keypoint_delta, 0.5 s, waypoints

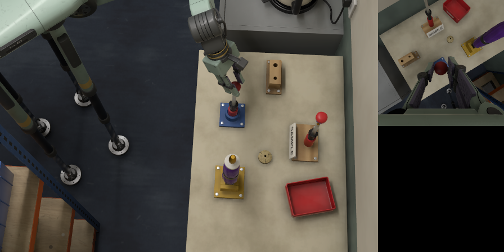R 81 1496 651, 34 91 -24, -58 0 -82, 30. Base. Camera 1753, -3 94 33, 100 3 0

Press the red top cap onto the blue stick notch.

R502481499480502478515502527 B500500500
